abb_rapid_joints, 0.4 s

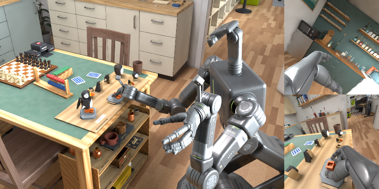R joints 43 0 -3 88 -59 -99 123, 598 -382 355, 63 -45 -63, -57 -82 2, 27, tips 15 18 124, 15 76 125, 6 44 69, -10 41 60, -21 39 55. L joints 65 31 9 131 -11 -108 84, 482 457 728, 97 10 -22, 8 -99 -13, 96, tips 15 12 123, 21 -106 124, 4 -106 125, -13 -107 122, -28 -104 102. Torso joints 173. Base. Camera 627 1133 1295, -11 -84 -53, -99 12 1
T_ROB_R: MoveAbsJ [43.1,-0.1,-3.3,87.6,-59.1,-99.4,122.9], vmax, fine, tool0;
T_ROB_R: g_MoveTo 27.3;
T_ROB_R: Set_thumb [14.8,17.7,124.5];
T_ROB_R: Set_index [14.9,76.0,125.2];
T_ROB_R: Set_middle [6.4,44.0,68.9];
T_ROB_R: Set_ring [-9.9,41.0,60.1];
T_ROB_R: Set_little [-21.3,39.1,54.8];
T_ROB_L: MoveAbsJ [64.6,31.2,9.0,130.6,-11.3,-107.6,83.8], vmax, fine, tool0;
T_ROB_L: g_MoveTo 96.0;
T_ROB_L: Set_thumb [15.1,12.1,123.1];
T_ROB_L: Set_index [21.1,-105.8,124.2];
T_ROB_L: Set_middle [4.0,-106.3,125.3];
T_ROB_L: Set_ring [-12.5,-106.8,121.6];
T_ROB_L: Set_little [-28.2,-104.5,102.2];
Set_torso [173.5];
Set_base [0.0,0.0,0.0];

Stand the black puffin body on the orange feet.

T_ROB_R: MoveAbsJ [42.1,1.5,-3.9,95.2,-57.9,-102.5,117.3], vmax, fine, tool0;
T_ROB_R: g_MoveTo 35.5;
T_ROB_R: Set_thumb [14.8,10.2,124.5];
T_ROB_R: Set_index [14.8,83.0,125.2];
T_ROB_R: Set_middle [6.4,43.9,73.4];
T_ROB_R: Set_ring [-9.8,40.9,63.1];
T_ROB_R: Set_little [-21.3,39.2,57.3];
T_ROB_L: MoveAbsJ [64.5,31.2,9.0,130.6,-11.3,-107.5,83.8], vmax, fine, tool0;
Set_base [0.0,-0.1,0.0];
